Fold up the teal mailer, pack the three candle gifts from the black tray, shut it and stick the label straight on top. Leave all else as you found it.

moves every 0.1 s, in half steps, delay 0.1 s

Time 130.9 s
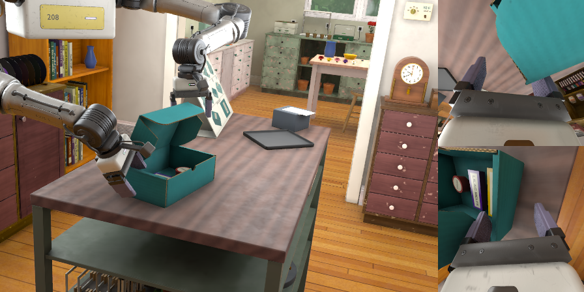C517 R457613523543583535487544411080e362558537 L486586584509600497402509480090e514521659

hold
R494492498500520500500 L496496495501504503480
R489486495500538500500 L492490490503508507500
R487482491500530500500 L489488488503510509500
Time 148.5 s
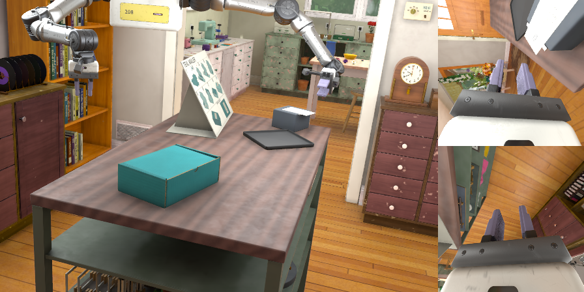C517 R390593658500600500404500472031e333542716 L611587732461537416516593534028e574514793

L502552504500498500500
L501564503
L501562503
L499560494
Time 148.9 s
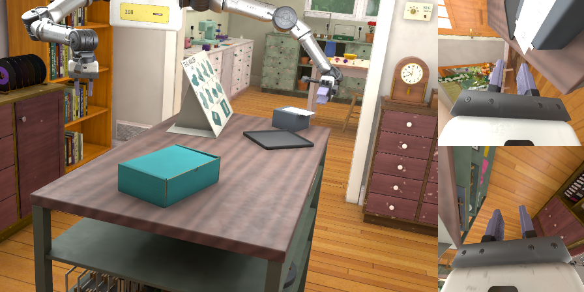C517 R390593658500600500404500472031e333542716 L612600733461537416516593534028e571526785

L494556484500498500500
L485544468
L480530455500498500496
L479514452
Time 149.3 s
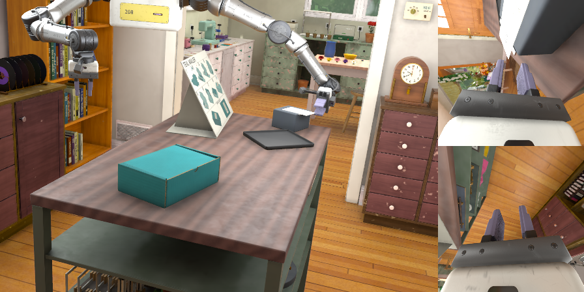C517 R390593658500600500404500472031e333542716 L609608727462537415515593534028e567537780

L480502458500500500492
L486496471
L492496483
hold
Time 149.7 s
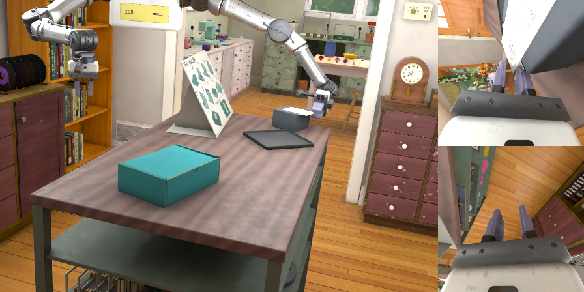C517 R390593658500600500404500472031e333542716 L606608720462537415515593534020e568534778

hold
L500500500
L500500500500500500480
hold
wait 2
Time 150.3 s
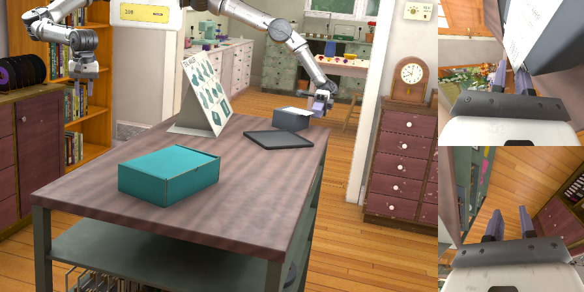C517 R390593658500600500404500472031e333542716 L606608720462537415515593534016e568534778

hold
hold
hold
L499504502503500499500
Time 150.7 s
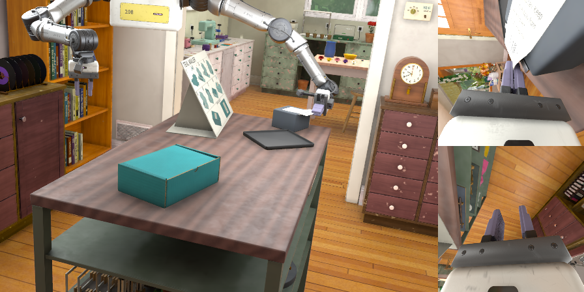C517 R390593658500600500404500472031e333542716 L606608720462537415515593533000e568534778

hold
hold
hold
L498488503496500495500
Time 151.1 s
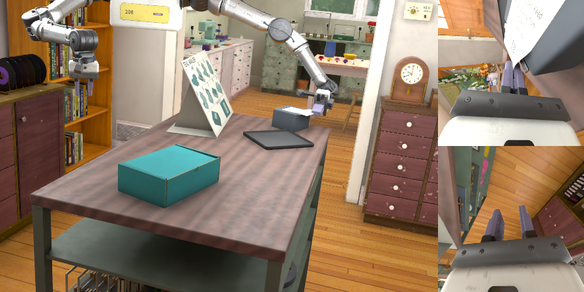C517 R390593657500600500404500472031e333542716 L606608720462537416516593534000e568534778

L495474504492500490500
L495466504491500489500
L498464503491500489500
L498464503491500489500
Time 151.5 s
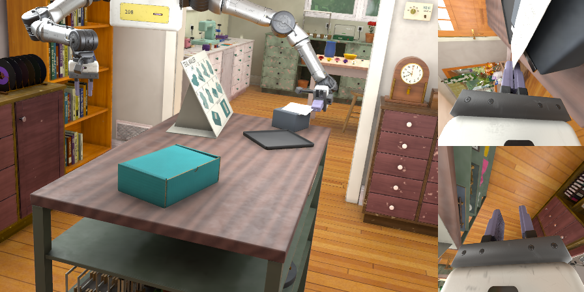C517 R390593658500600500404500472031e333542716 L605602721464535413522593528000e571525783

L495466504491500489500
L495466504492500490500
L496464502493500493500
L498456503502500504500
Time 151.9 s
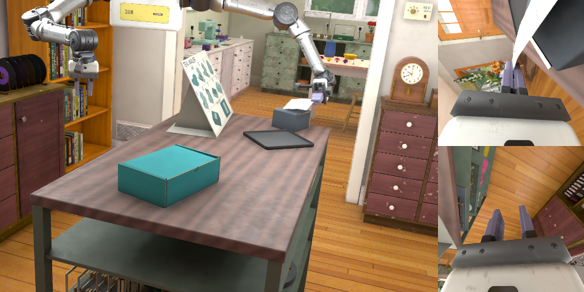C517 R390593658500600500404500472031e333542716 L604593721467532411529593523000e573517789

L498448503512500515500
L498442503517500521500
L498444503517500521500
L499466502511500512500
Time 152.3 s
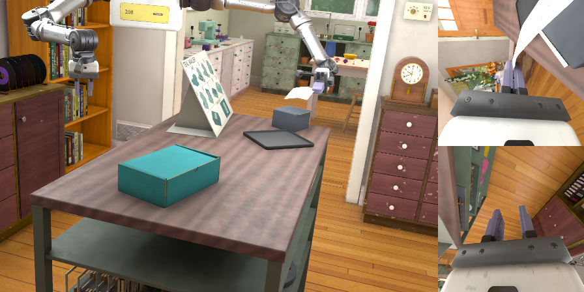C517 R390593658500600500404500472031e333542716 L604583722463537415517593533000e574508797

hold
L498500499
hold
hold
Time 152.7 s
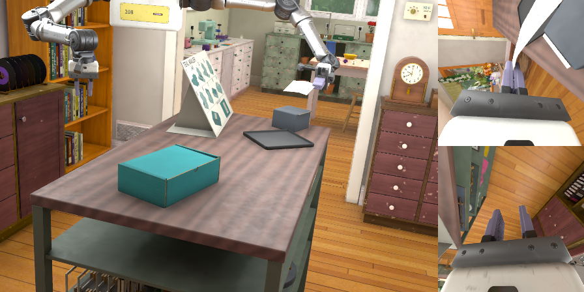C517 R390593658500600500404500472031e333542716 L603581722462538415516593534000e574507798

B503499502
B508498506
B513496510
B519494514
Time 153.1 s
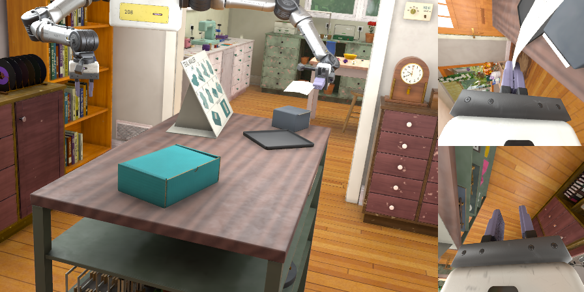C517 R392593653500600500405500470031e334542712 L604581722464538415515593534000e574507797

B524492518
B529490523
B534488526
B539485529
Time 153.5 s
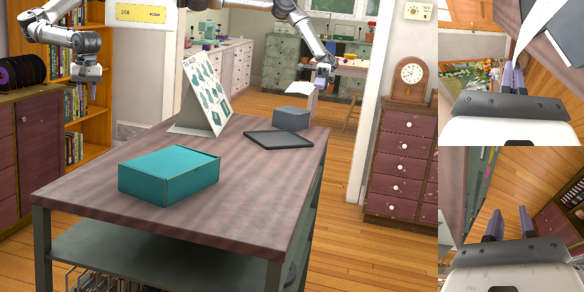C517 R399593639500600500407500463031e336542695 L605581722470538412513593535000e570507795

B543482533
B548480536
B551477539
B554473541
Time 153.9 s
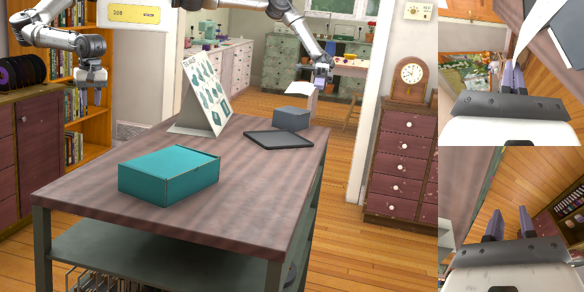C517 R409593616500600500411500453031e340542666 L605581721480537410509593536000e562507790

B556470544
B558467546
B559464547
B560460548
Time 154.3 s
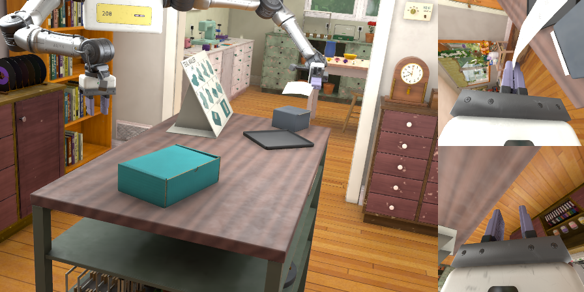C517 R421593590500600500419500442031e347542631 L601581721492538408504593537000e550507783

B560457549
B559455550
B557452551
B555450551
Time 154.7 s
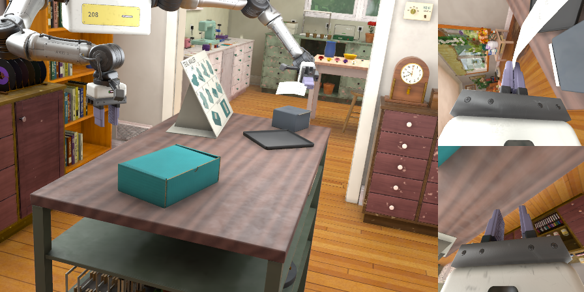C517 R432593567500600500427500432031e354542593 L593581720504537407499593537000e533507775

B553449550
B550448548
B547447547
B543448547
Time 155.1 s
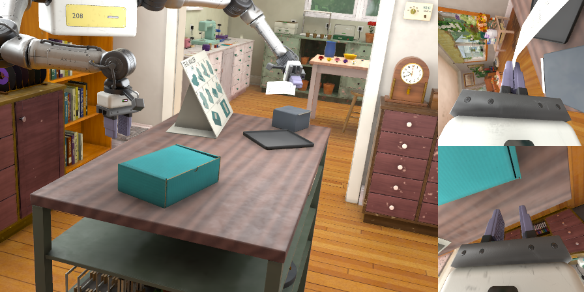C517 R443593544500600500438500422031e363542560 L581581720518537409493593537000e513507765

B539449545
B535451542
B532453540
B528455537
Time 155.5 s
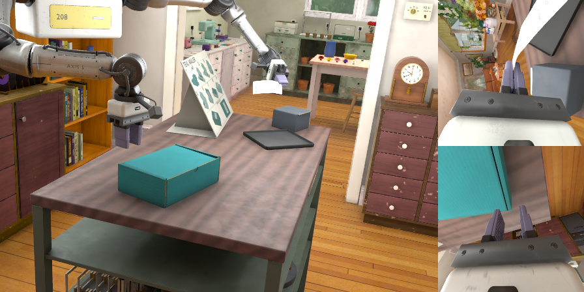C517 R453593528500600500448500414031e371542533 L567581720529537412488593536000e494507756

B523458534
B520463530
B517467527
B514471524
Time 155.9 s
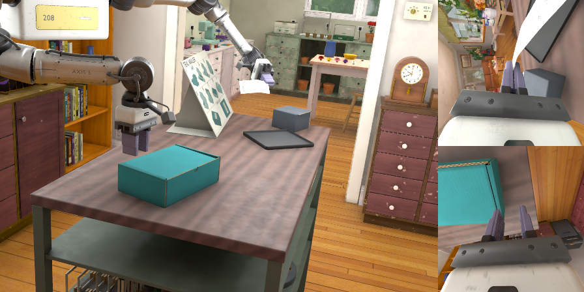C517 R460593517500600500457500410031e377542516 L553581719538537415485593534000e479507749

L499500502 B511476520
B509481515
B506486511
B503491507
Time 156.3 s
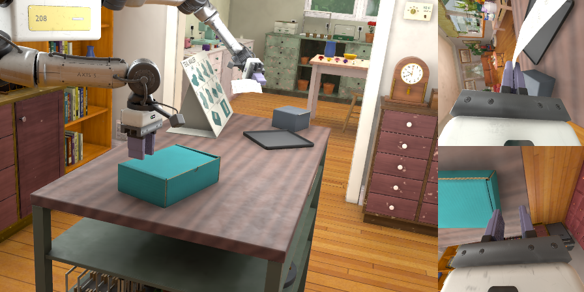C517 R462593513500600500461500408031e381542507 L547581719542537417483593534000e471507745

B502496504
hold
hold
hold
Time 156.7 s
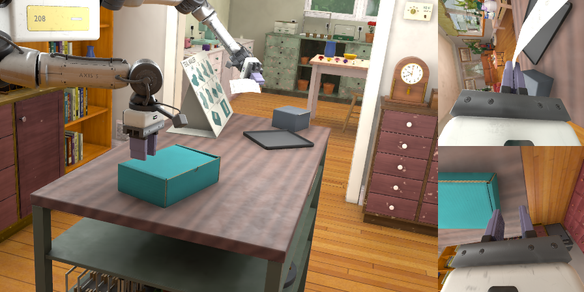C517 R463593513500600500461500408031e381542506 L547581720542538417483593534000e470507744

hold
hold
hold
hold
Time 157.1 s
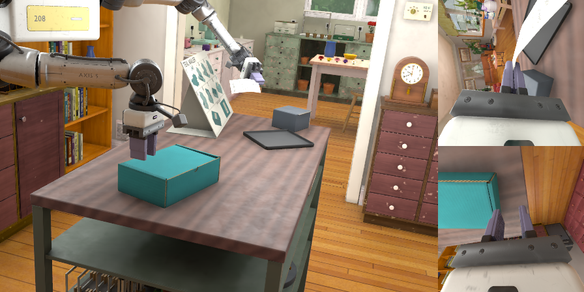C517 R463593513500600500461500408031e381542506 L547581720542538417483593534000e470507744

R499500519500502500500 L479498442494510494500
R501500537500504500500 L458494383491518489500
R500500546500504500500 L450494356490522486500
R500500546500504500500 L449492357488522485500
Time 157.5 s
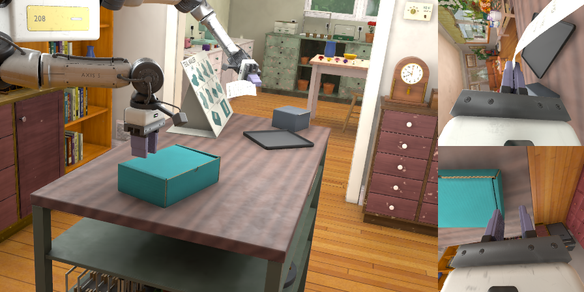C517 R463593519500600500460500409031e382544507 L540580700535531412493595530000e469506745

R500500546500504500500 L450492356488522485500
R500500546500504500500 L449494357488524485500
R500500546500504500500 L449494357488524485500
R500500546500506500500 L448494359488522485500
